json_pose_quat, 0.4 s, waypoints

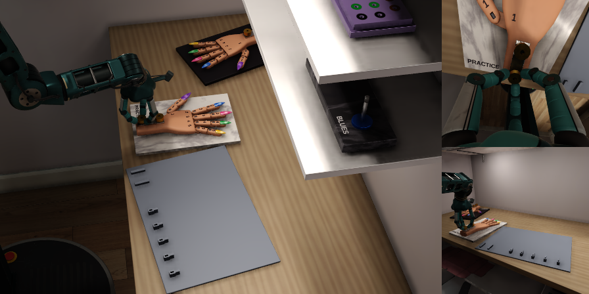R 414 176 68, 0 -1 -100, -27 -96 1, 23, tips 0 -21 153, 17 10 153, -17 10 153. Base. Camera 401 -1238 1389, 12 69 -72, 99 -16 0
{"arm": {"position": [0.414, 0.176, 0.068], "rotation": [0.004, 0.991, -0.137, 0.002], "gripper": 0.023, "thumb": [0.000, -0.021, 0.153], "index": [0.017, 0.010, 0.153], "middle": [-0.017, 0.010, 0.153]}, "base": [0.000, 0.000, 0.000]}

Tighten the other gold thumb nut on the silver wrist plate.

{"arm": {"position": [0.415, 0.176, 0.072], "rotation": [0.003, 0.960, 0.280, 0.002], "gripper": 0.033, "thumb": [0.000, -0.025, 0.152], "index": [0.021, 0.012, 0.153], "middle": [-0.021, 0.012, 0.152]}}
